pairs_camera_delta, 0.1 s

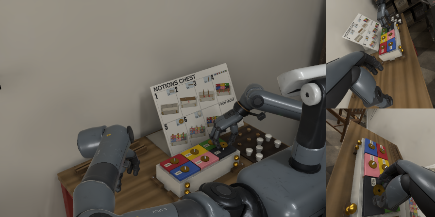R 230 132 1409, 0 87 50, -99 8 -14, 25, tips 16 26 124, 25 68 124, 6 67 124, -13 42 58. L -111 207 1096, 0 86 51, -43 45 -78, 66, tips 17 -6 124, 27 -88 125, 6 -88 125, -13 -40 67. Base. Camera 936, 0 -87 -50

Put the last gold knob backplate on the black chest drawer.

R: position x=+1 y=+1 z=+1 rotation rx=-2.0 ry=+0.0 rz=-0.1 grip=-15 thumb thumb_x=+1 thumb_y=+7 thumb_z=-1 index index_x=+0 index_y=-5 index_z=-1 middle middle_x=+0 middle_y=-1 middle_z=+0 ring ring_x=+0 ring_y=+0 ring_z=+0 | L: position x=+0 y=+0 z=+0 grip=+1 thumb thumb_x=+0 thumb_y=+0 thumb_z=+0 index index_x=+1 index_y=-1 index_z=+0 ring ring_x=+0 ring_y=+0 ring_z=+0 | base forward=+0 left=+0 turn_left=+0.0
